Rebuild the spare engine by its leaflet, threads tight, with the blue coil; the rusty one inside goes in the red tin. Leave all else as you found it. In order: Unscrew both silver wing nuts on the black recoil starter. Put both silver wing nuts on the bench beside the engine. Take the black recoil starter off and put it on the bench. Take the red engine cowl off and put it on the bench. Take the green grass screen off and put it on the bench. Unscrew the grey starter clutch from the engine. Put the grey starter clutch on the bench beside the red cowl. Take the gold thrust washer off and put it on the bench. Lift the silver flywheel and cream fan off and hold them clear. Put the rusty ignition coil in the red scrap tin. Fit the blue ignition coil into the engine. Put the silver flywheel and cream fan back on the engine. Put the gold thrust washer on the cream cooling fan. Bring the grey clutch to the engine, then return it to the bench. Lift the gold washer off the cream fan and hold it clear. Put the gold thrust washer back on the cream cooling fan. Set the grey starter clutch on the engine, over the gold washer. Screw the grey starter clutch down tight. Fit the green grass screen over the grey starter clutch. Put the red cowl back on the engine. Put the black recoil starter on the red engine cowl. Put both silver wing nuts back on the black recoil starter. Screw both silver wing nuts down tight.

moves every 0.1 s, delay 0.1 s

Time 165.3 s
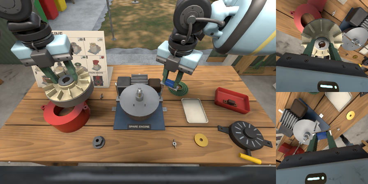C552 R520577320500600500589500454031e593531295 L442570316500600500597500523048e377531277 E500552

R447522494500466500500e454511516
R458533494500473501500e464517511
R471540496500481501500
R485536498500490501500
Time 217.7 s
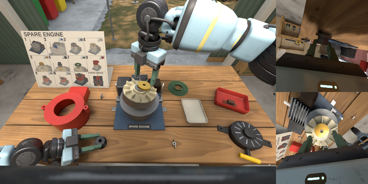C552 R505584331491599487572497431068e577538301 L460628285582550530466500594034e356563235 E500552

R502512502491504507500 L500503500500500500520
R501510500494502504500
R499508499 L499502500
R498507498
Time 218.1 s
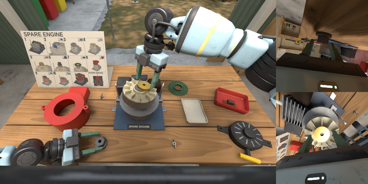C552 R505589332484596479570496429068e578543300 L460629285582549530466500594054e356563235 E500552

R499507498
R499507498
R499507499 L500498500
R499505499 L496490498
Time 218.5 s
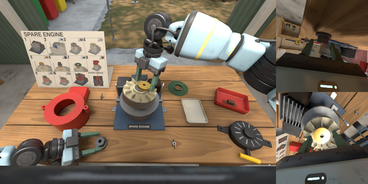C552 R505592331484596479570496429068e578545300 L460629285582550530466500594054e356563235 E500552

R500502499500500500471 L493482497
L492477496
L493477497
L497481499498502504500
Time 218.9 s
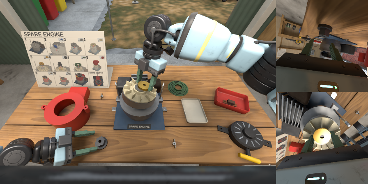C552 R505592331484596479570496429055e579545300 L457620283581550530466500594054e354556231 E500552

L502485502497505508500
L504487505497506511500
L504485506497507513500
L505482506496508515500
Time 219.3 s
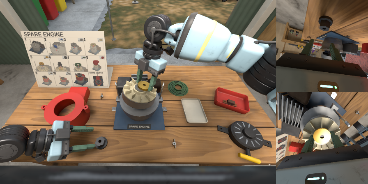C552 R505592331484596479570496429055e579545300 L458613285575563521474499597054e354555234 E500552

L505480506496509516500e508504529
R500499501 L505480507496509516500e510503535
R501493502 L502483507498509515500
R502486503501500500500 L500486507500510514500
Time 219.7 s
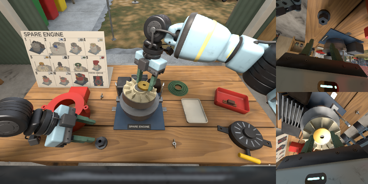C552 R505592331484596479570496429055e578545300 L460605288560580508487499599054e358556247 E500552

R503482504504500497500 L499487507502511513500
R503482504507500494500 L499487507502512513500
R502482503509500493500 L499487507502512513500
R502482503509500493500 L499486508502511513500
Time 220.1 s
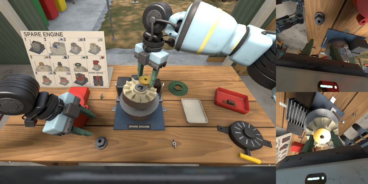C552 R506584332491599488569498428055e578538301 L459599292544590502505495600054e364556260 E500552

R503482504509500493500 L499486508502511512500
R503483504509500493500 L499486508502511512500
R502489502506500495500 L499487508502511513500
L499487509502511513500
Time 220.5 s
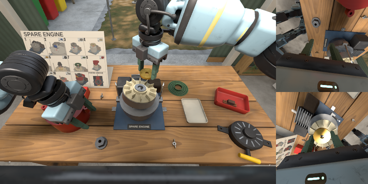C552 R507578334500600500569500428055e576532300 L459593295526597499523494597054e372553272 E500552

L499486509502511512500
L499486509502511512500
L499486509502511513500
L499486508501510512500
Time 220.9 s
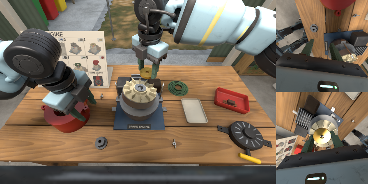C552 R507578334500600500569500428055e576532300 L458587299507600500539497592054e380548281 E500552

L499491505501506508500
L500497502
hold
hold
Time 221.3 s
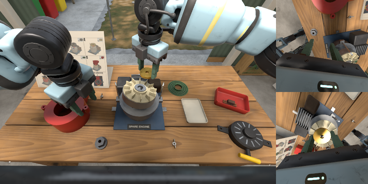C552 R507578334500600500569500428055e576532300 L458585301500600500544500590054e384546284 E500552

R500499500
hold
R501499500500499500500 L500500500500501500500
R508500499500496500500 L506500504500502500500
R518500497500491500500 L514499509500503500500
R534501495500484500500 L528497517500505500500e525489518
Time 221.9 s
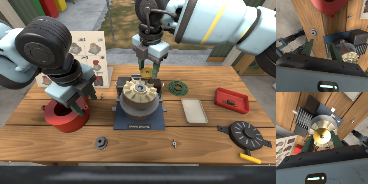C552 R510578334500600500572500431055e580532300 L460585302500600500546500589054e387546287 E500552

R548501493500477501500 L540495525500508500500e535480523
R558501491499473501500 L547494530500510500500e545484525
R561502490499471500500 L549494531500510500500e549492523
R558502491499471499500 L550494532500510499500e552495520
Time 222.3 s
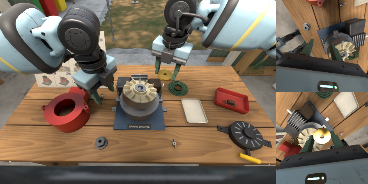C552 R531578330499600500592501460055e601534292 L477583313500600500557500582054e405540297 E500552

R554501491500473500500 L549494532501510499500e552495516
R542501493500479500500 L545497529501509500500e549496511
R528500496500486500500 L540499525501508500500e544497507
R513500498499493499500 L527503518500506499500e531499504
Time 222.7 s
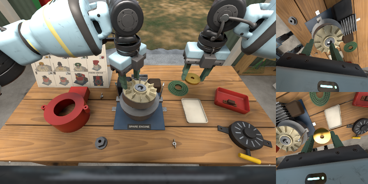C552 R550579327499600500600501492055e613536284 L495581324500600500567500575054e422538302 E500552

R503500499 L513507510500503499500
L504505504
hold
L501501500
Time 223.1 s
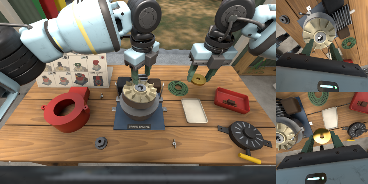C552 R554579326500600500600500499055e616536282 L503583329500600500571500571054e431538302 E500552

hold
hold
hold
L499504500497506502500
